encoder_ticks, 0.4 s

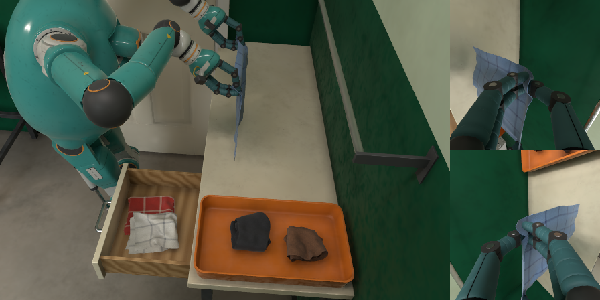R joints 89 87 -66 140 55 -82 -93, 469 -263 1104, 76 -12 -64, -64 9 -77, 0, tips 0 -5 146, 12 3 147, -12 2 146. L joints 121 38 -91 113 59 -75 -78, 505 -46 1114, 77 -12 -63, 62 -9 78, 0, tips 0 6 146, 12 -1 146, -12 -1 147. Torso joints 482. Base. Camera 333 -1113 1760, 9 68 -72, 99 -9 4
3057,3033,1302,3639,2669,1117,995,0,0,-5,146,12,3,147,-12,2,146,3430,2481,1016,3329,2715,1195,1159,0,0,6,146,12,-1,146,-12,-1,147,482,0,0,2048

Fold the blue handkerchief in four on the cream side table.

3031,3141,1314,3651,2743,1193,931,0,0,19,132,12,-15,138,-12,-14,138,3440,2408,1039,3278,2775,1174,1158,0,0,-17,132,12,16,138,-12,17,136,482,0,0,2048
